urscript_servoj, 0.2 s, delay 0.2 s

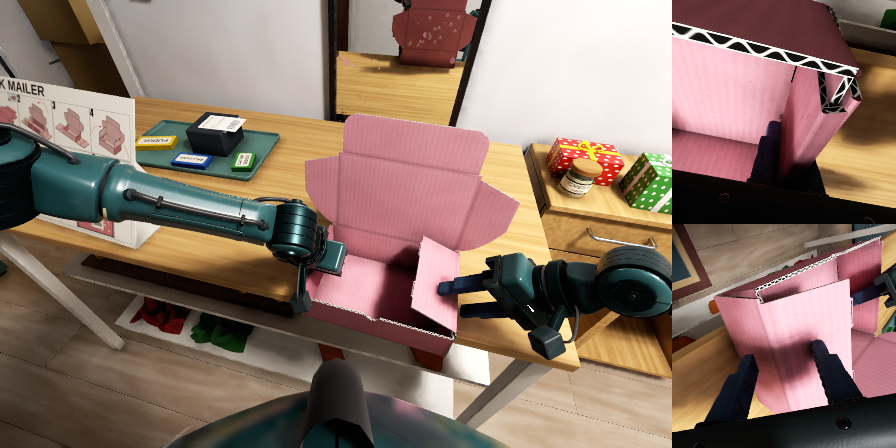R joints 51 80 -76 129 83 -33 62, 374 -189 883, 33 62 -72, 21 69 69, 52. L joints 89 22 -115 103 54 -57 79, 483 29 829, 42 -14 -90, 31 95 0, 9. Torso joints 381. Base. Head 0 45. Camera 110 0 1312, 71 0 -71, 0 -100 0
servoj([0.8865, 1.3884, -1.3205, 2.2518, 1.4514, -0.5727, 1.0882]) # right
rq_move(135) # right
servoj([1.5471, 0.3758, -2.0051, 1.7990, 0.9405, -1.0014, 1.3873]) # left
rq_move(234) # left
set_torso([0.381])
set_base([0.000, 0.000, 0.0000])
set_head([0.0023, 0.7834])

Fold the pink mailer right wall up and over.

servoj([1.0801, 1.0289, -1.3294, 2.2404, 1.1442, -1.3049, 1.5137]) # right
rq_move(134) # right
servoj([1.5434, 0.3769, -2.0052, 1.7993, 0.9411, -0.9900, 1.3834]) # left
rq_move(243) # left
set_base([0.000, 0.000, 0.0001])
set_head([0.0046, 0.7827])
